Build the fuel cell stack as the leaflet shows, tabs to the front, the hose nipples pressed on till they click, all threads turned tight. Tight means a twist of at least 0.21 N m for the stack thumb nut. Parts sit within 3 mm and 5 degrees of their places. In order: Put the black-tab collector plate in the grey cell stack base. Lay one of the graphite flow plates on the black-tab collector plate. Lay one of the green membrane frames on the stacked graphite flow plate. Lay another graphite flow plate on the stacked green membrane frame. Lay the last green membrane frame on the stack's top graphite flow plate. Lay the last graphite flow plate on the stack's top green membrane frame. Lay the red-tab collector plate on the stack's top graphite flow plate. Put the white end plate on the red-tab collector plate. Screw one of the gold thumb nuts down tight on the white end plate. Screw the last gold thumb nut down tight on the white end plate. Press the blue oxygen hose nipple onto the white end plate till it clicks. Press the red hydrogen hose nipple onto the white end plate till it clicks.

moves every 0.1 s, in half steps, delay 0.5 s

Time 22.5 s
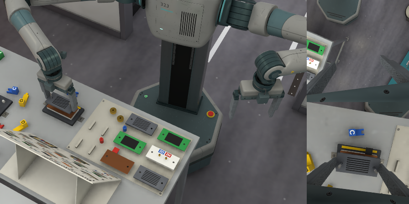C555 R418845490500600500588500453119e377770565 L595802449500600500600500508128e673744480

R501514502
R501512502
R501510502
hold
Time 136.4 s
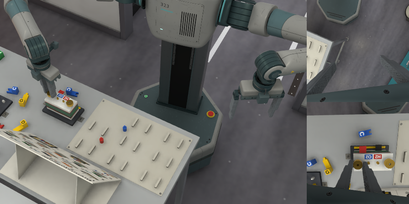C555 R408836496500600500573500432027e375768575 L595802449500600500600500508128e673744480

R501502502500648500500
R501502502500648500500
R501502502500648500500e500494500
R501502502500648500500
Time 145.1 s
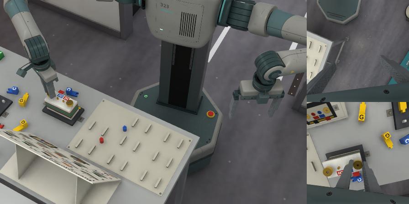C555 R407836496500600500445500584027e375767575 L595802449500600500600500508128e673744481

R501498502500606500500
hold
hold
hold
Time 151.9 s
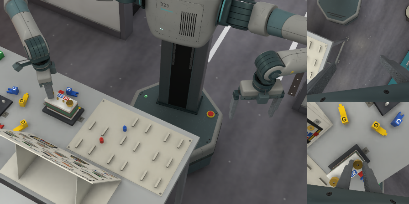C555 R407837496500600500493500600026e375767575 L595802449500600500600500508128e673745481

hold
hold
hold
hold
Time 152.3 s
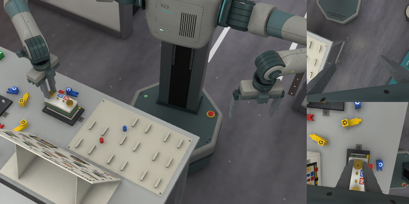C555 R407837496500600500559500581026e375767575 L595802449500600500600500508128e673745481

R501498502500454500510e500494496
R501498502500408500500
R501498502500370500500
R501498502500356500500
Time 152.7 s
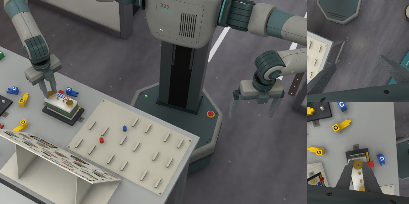C555 R407837496500600500573500569026e375768575 L595802449500600500600500508128e673745481

R501498502500352500500e501496497
R501498502500350500500
R501498502500348500500
R501496502500348500500
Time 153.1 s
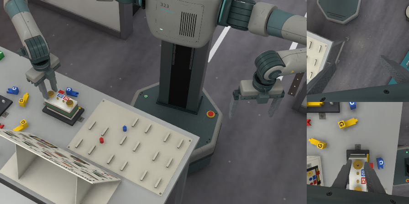C555 R407837496500600500552500586036e375767575 L595802449500600500600500508128e673744480

R501498502500350500500
R501498502500350500500e500502496
R501500502500350500500
R501498502500350500500
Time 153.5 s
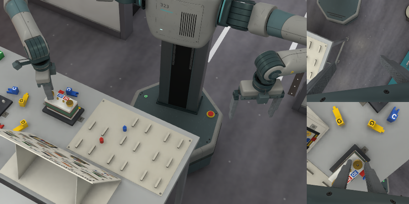C555 R407837496500600500464500593036e375767575 L595802449500600500600500508128e673745481

R501498502500350500500e501496497
R501498502500350500500
R501498502500350500500
R501498502500348500500
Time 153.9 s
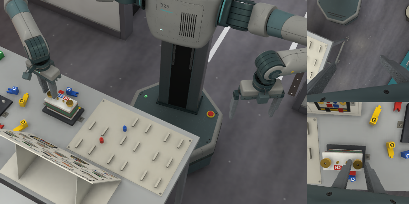C555 R407837496500600500412499547036e375768575 L595802449500600500600500508128e673745481

R502498504500348500500
R501498502500350500500e500502496
R501498502500350500500
R501498502500350500500
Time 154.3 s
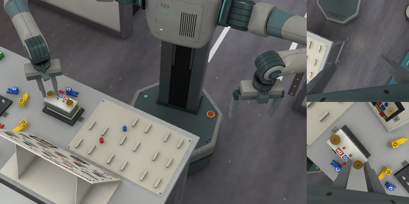C555 R407837496499600500405499467036e375768575 L595802449500600500600500508128e673745481

R501500502500350500500e501496497
R501498502500350500500
R501498502500350500500
R501496502501350502500
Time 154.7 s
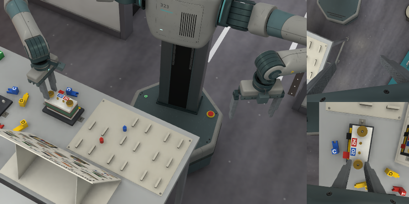C555 R407837496500600500460500408036e375769575 L595802449500600500600500508128e673745481

R501498502501348502500
R501498502501348502500e501498493
R501500502500348500500
R501498502500358500500
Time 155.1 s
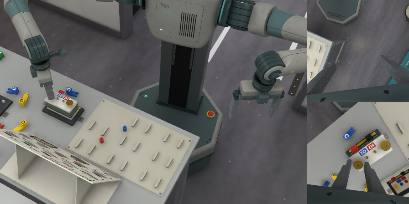C555 R407837496500600500539500408036e375768575 L595802449500600500600500508128e673745481

R501498502500396500500
R501498502500440500479
hold
R501498502500500500500
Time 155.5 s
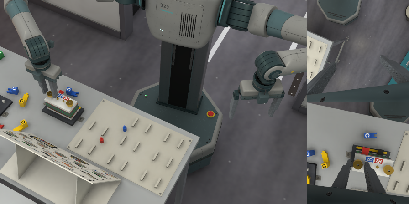C555 R407837496500600500594500467036e375769575 L595802449500600500600500508128e673745481

R501498502500544500500
R501498502500590500500e500496496
R501498502500626500500
R501498502500642500500
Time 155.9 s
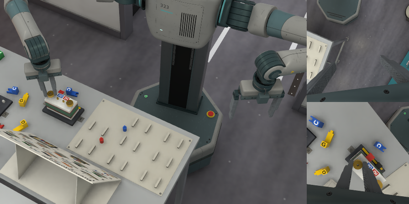C555 R408837496500600500598500521026e375769575 L595802449500600500600500508128e673745481

R501498502500648500500
R501498502500650500500e500498496
R501498502500650500500
R501498502500650500500
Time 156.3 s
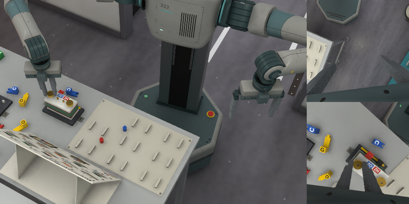C555 R408837496500600500600500495026e375769575 L595802449500600500600500508128e673745481

R501498502500650500500e501492497
R501498502500650500500
R501498502500652500500
R501498502500652500500
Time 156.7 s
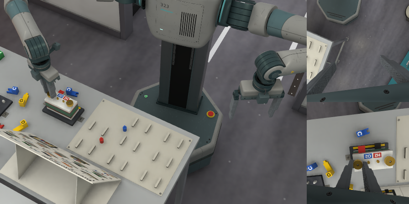C555 R408837496500600500566500425026e375769575 L595802449500600500600500508128e673744480

R501498502500650500500
R501498502500650500500e500498496
R501498502500650500500
R501498502500650500500
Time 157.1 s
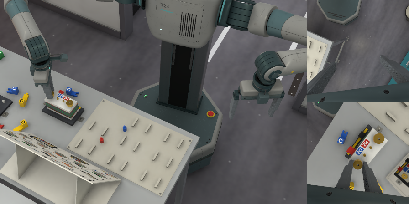C555 R408837496500600500491500400026e375768575 L595802449500600500600500508128e673745481

R502498504500650500500
R502498504500650500500e501494497
R502498504500650500500
R502498504500650500500
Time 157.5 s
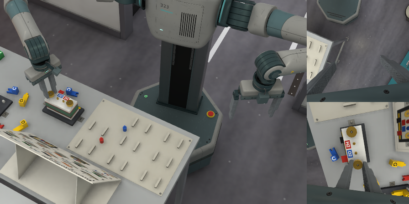C555 R408837496500600500421500439026e375768575 L595802449500600500600500508128e673745481

R502498504500652500500
R502498504500652500500
R502498504500650500500e500498496
R502498504500650500500
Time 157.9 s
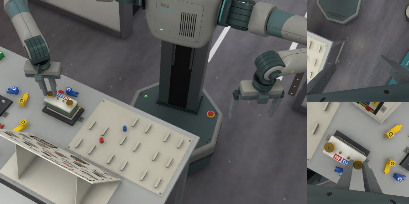C555 R408837496500600500401500516026e375768575 L595802449500600500600500508128e673744480

R502498504500650500500
R501498502500650500500e502492495
R501498502500650500500
R501498502500644500500
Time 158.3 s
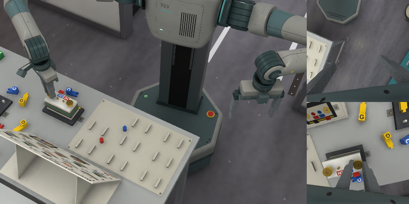C555 R407837496500600500445500583026e375768575 L595802449500600500600500508128e673745481

R501498502500606500500
hold
R501498502500524500500
hold
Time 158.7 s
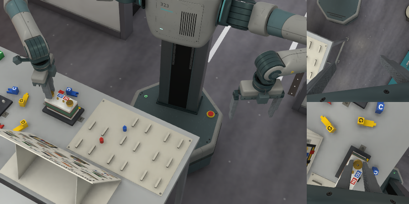C555 R407837496500600500523500597026e375768575 L595802449500600500600500508128e673744480

hold
hold
R501498502500456500510
R501498502500412500500
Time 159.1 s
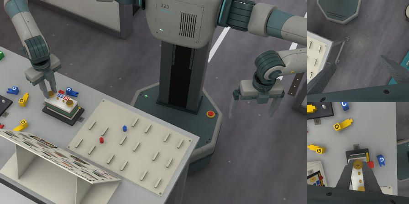C555 R407837496500600500571500571026e375767575 L595802449500600500600500508128e673745481

R501498502500374500500e500500496
R501498502500360500500
R501498502500356500500
R501500502500356500500
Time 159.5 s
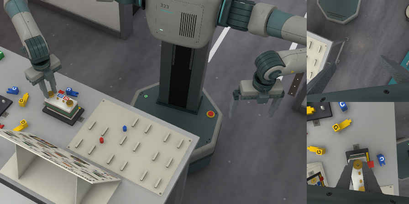C555 R407837496500600500572500570026e375767575 L595802449500600500600500508128e673745481

R501500502500356500500e500502496
R501498502500356500500
R501498502500354500500
R501498502500354500500e501496497
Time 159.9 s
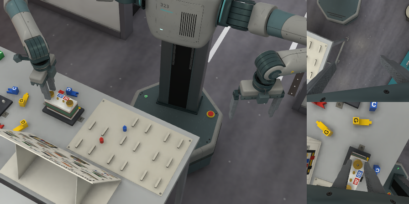C555 R407837496500600500516500599036e375767575 L595802449500600500600500508128e673744480

R501498502500354500500
R501498502500354500500
R501496502500354500500
R501498502500356500500
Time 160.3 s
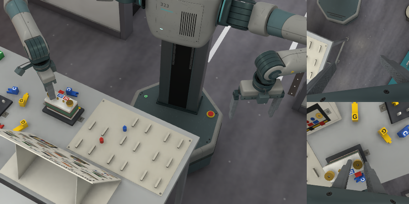C555 R407837496500600500433500575036e375768574 L595802449500600500600500508128e673744480

R501498502500356500500e499502498
R501498502500362500500
R501498502500398500500
R502500504500440500480
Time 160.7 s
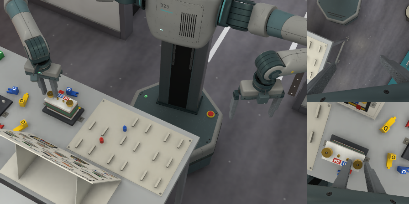C555 R407837496499600500400499504036e375768574 L595802449500600500600500508128e673745481

hold
R501498502500500500500
R501498502500544500500
R501498502500588500500e501492497
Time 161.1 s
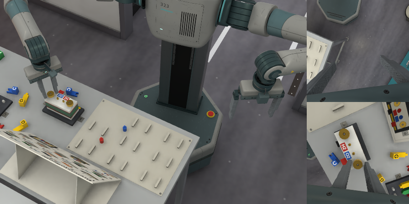C555 R407837496499600500419499441036e375768575 L594802449500600500600500508128e673744480

R501498502500624500500
R501498502500638500500
R501498502500644500500
R501498502500644500500
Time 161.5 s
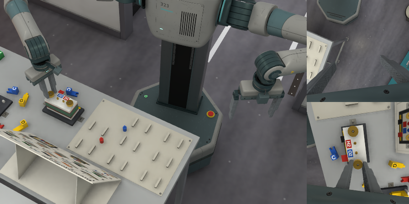C555 R407837496499600500429499429026e375768575 L595802449500600500600500508128e673744480

R501498502500646500500e500496496
R501498502500646500500
R501498502498648501500
R501498502500474500500
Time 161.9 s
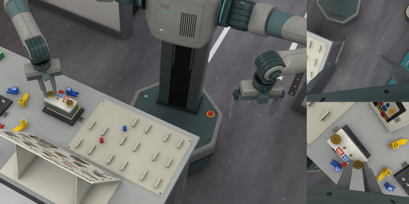C555 R408837496499600500401499484026e375768575 L595802449500600500600500508128e673745481

R501498502500428500500 L501498502
hold
hold
hold
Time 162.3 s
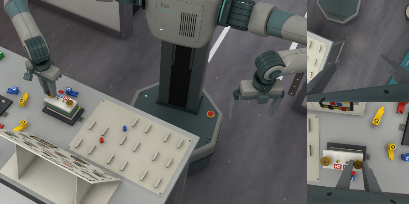C555 R408837496500600501419500559026e375768574 L595802449500600500600500508128e673744480

R501498502500520500500
R501498502500552500500
R501498502500556500500
hold
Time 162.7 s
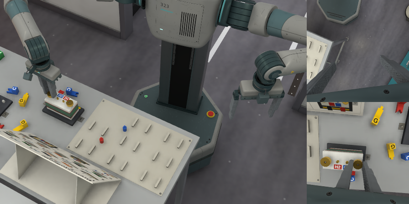C555 R408837496500600500412500547026e375768574 L595802449500600500600500508128e673744480

R501498502500518500500
hold
hold
hold
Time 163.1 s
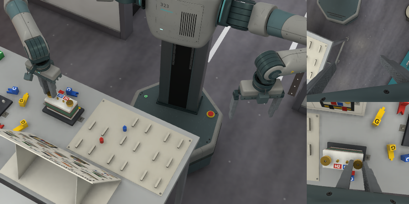C555 R408837496500600500415500553026e375768574 L594802449500600500600500508128e673744480

R501498502500504500510
hold
hold
hold
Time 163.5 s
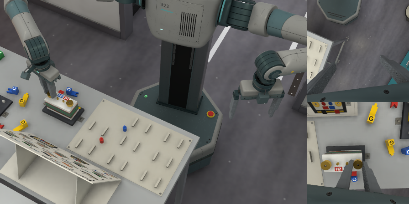C555 R408837496500600501421500562026e375769574 L595802449500600500600500508128e673744480

R503488501
R506468499
R525458493500506500500e504480476
R555460482500518500500e508476455
R589476468500532500500e514474425
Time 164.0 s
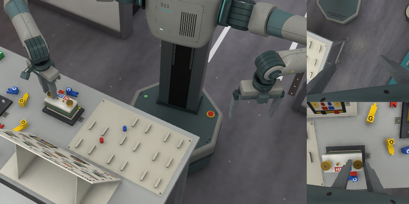C555 R408837496500600501422500563036e375769574 L595802449500600500600500508128e673744480

R618488455500542500500e521476401
R635498450500546500497e532478378
R643502446500550500500e541480367
R643506448500550500500e547484367
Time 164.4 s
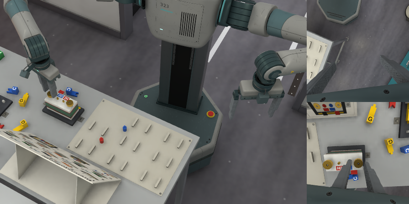C555 R408834496500600501423500564036e375767574 L594802449500600500600500508128e673744480

R642510449500552500500e555488365
R642518449498550501500e562492366
R641528452498550501500e571498367
R641536452499550498500e579506370
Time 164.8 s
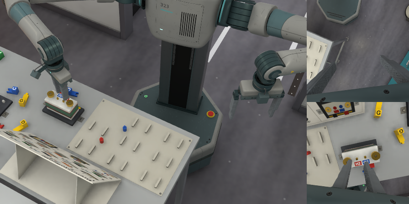C555 R424831489500600501437499577033e378763560 L595802449500600500600500508128e673744480

R641542453499550498500
R634544457499548498500
R621544463497546499500
R596548470497538499500
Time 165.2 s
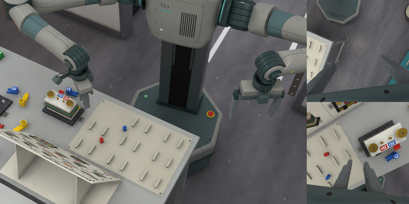C555 R447832481499600501460499592033e386761539 L595802449500600500600500508128e673744480

R565552479
R537548490499512498500
R516532497
hold
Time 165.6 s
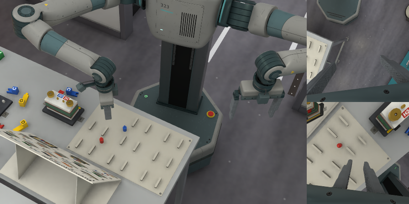C555 R469839473499600501486499599033e399762519 L595802449500600500600500508128e673744481

hold
hold
hold
hold
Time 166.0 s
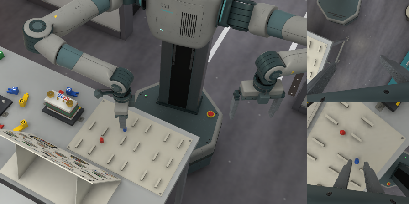C555 R482847468499600501503499600033e408766508 L595802449500600500600500508128e673744481

hold
R497498503
hold
R497498503
hold
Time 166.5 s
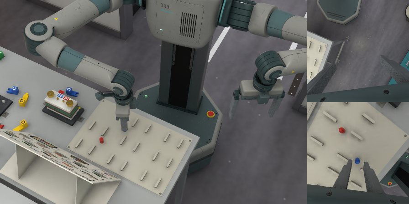C555 R483849468500600500503500600033e409768507 L595802449500600500600500508128e673744481

hold
R496512502
R494524501
R494536501
R494538501e501520497
R496528502 Le497500497
Re500504500
Le497506497
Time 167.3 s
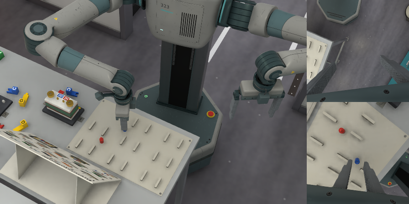C555 R482849468500600500503500600033e408768508 L595802449500600500600500508128e673744481

R499498503497500499474
hold
R498502505500500500500
hold
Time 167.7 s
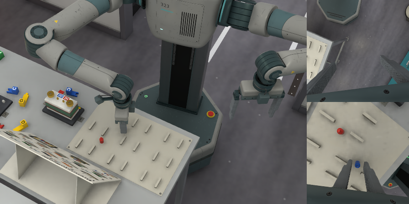C555 R481855468500600501503499600033e408772508 L595802449500600500600500508128e673744481

R499502503
hold
hold
R499482503
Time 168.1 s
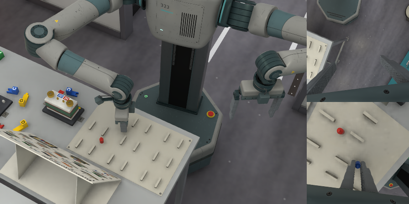C555 R482855468500600500503500600014e408770508 L595802449500600500600500508128e673744481

R497460503
R485426507500502500500
R467404515500504500500
R435406525500512500500
R403426537500520500500
